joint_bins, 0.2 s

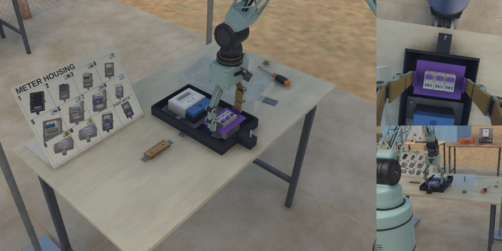R joints 0 43 109 0 28 0, 764 -4 71, 0 0 -100, 1 100 0, 143. Torso joints 158. Camera 82 963 966, 52 -58 -62, -74 -67 0

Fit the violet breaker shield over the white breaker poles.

128 128 128 128 128 128 214 128
